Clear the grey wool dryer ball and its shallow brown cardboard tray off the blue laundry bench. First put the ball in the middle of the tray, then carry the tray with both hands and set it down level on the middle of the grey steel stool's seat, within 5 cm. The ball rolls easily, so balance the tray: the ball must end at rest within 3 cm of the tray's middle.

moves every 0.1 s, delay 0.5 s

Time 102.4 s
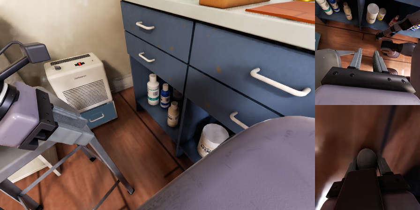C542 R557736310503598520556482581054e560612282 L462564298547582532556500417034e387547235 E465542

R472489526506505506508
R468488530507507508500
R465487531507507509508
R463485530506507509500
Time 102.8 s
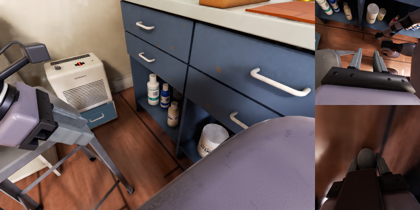C542 R552733314502598522557481580052e565611284 L462564298547582532556500417034e387547235 E465542

R462484528505507509500
R461483527504506509500
R461483525503506509500
R461482525503506509500
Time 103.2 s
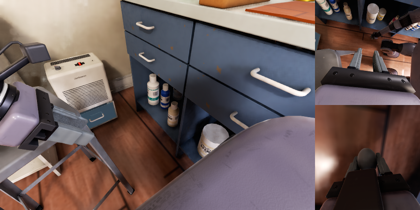C542 R539728326493595531566481573051e563611286 L462564298547582532556500417034e387547235 E465542

R461482524503506509500
R462483523503506509500
R468486520502505507500e483496510
R475488516502504506500e485496509
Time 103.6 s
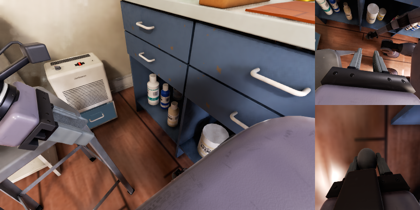C542 R522721338484591538575486564051e558611289 L462564298547582532556500417034e387547235 E465542

R482491512501503504500e489497505
R489495507501502502500e492499502
Re497500501
hold
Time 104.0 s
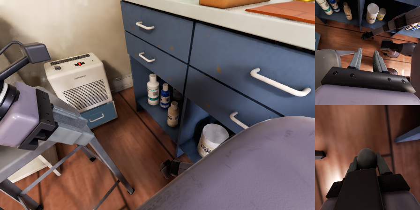C542 R505713349476587543582494557051e551609292 L462564298547582532556500417034e387547235 E465542

R500500500
hold
R500499500 L500499500
R500496500e501496500 L500496500e500496500
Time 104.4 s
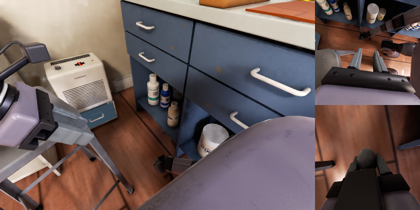C542 R501711352475586545584496554051e547609294 L462564298547582532556500417034e387547235 E465542

R501492500e500492500 L500492500e500492500
R500488500e499487500 L500489500e500488500
R500485499e499484500 L500486500e500485500
R500481500e500481500 L500481500e500481500
R500477500e503480499 L500477500e500478500
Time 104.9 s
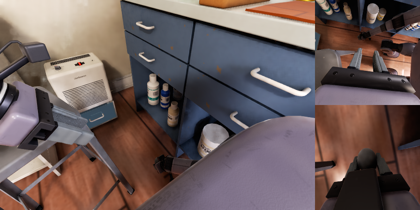C542 R501711352475586545584496555051e548609294 L462564298547582532556500417034e387547235 E465542

R500474500e508480499 L500475500e500477501
R500475500e508480500 L500475500e500477501
R500478500e504480500 L500477500e500478501
R501480500e501480500 L500480500e500480500
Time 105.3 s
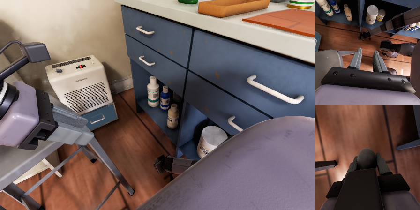C542 R501711352475586545584496555051e548609294 L462564298547582532556500417034e387547235 E465542

R500480500e500480500 L500480500e500480500
R500481500e499480500 L500481500e500481500
R500480500e500480500 L500480500e500480500
R500480500e499480500 L500481500e500480500
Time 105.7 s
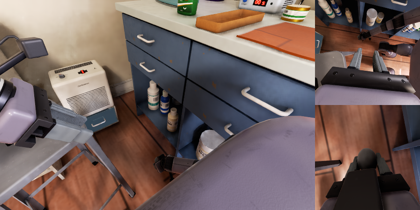C542 R501709352475586545584496554051e550609294 L462562298547582532556500417034e387546235 E465542

R500480500e500479500 L500479500e500479500
R499480500e500480500 L500480500e500480500
R500480500e500480500 L500480500e500480500
R501481500e499480500 L500482500e500481500
